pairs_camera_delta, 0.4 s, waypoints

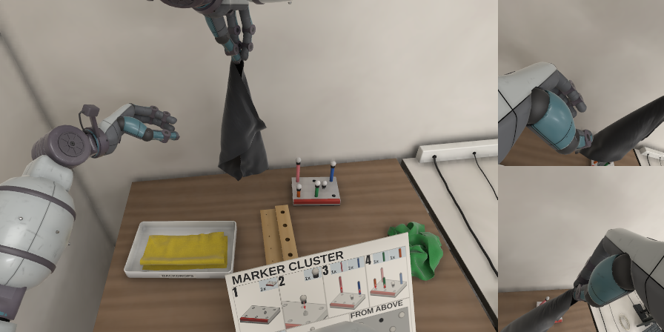R -25 -254 789, 21 63 75, 47 -73 49, 0, tips 19 47 154, 26 63 155, 6 58 153. L -192 -90 858, 88 12 46, 30 62 -73, 34, tips 21 -30 153, 30 -85 154, 6 -86 155. Base. Camera 931, -6 -74 -66

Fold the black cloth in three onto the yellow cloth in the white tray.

R: position x=-4 y=-8 z=+5 rotation rx=+4.2 ry=+4.0 rz=+14.4 thumb thumb_x=+5 thumb_y=+27 thumb_z=-11 index index_x=+3 index_y=-18 index_z=-8 middle middle_x=+1 middle_y=-6 middle_z=-4 | L: position x=-5 y=+3 z=-3 rotation rx=-0.2 ry=-3.5 rz=-2.4 grip=+1 thumb thumb_x=+1 thumb_y=+1 thumb_z=+1 index index_x=+0 index_y=+0 index_z=+0 middle middle_x=+0 middle_y=+0 middle_z=+0 | base forward=+0 left=+0 turn_left=+0.0
